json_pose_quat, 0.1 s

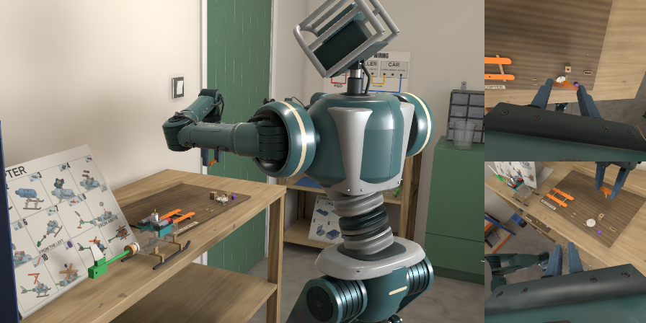R 379 -38 1063, 15 69 -71, 98 -21 1, 12. L 559 104 1008, 4 -5 -100, 29 -96 6, 47. Base. Camera -916 962 1423, 81 -54 -24, -55 -83 2
{"right": {"position": [0.379, -0.038, 1.063], "rotation": [0.238, -0.717, -0.582, -0.300], "gripper": 0.012}, "left": {"position": [0.559, 0.104, 1.008], "rotation": [0.029, 0.989, 0.146, 0.016], "gripper": 0.047}, "base": [0.000, 0.000, 0.000]}

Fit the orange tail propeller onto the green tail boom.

{"left": {"position": [0.552, 0.111, 1.049], "rotation": [0.026, 0.989, 0.077, 0.121], "gripper": 0.045}}
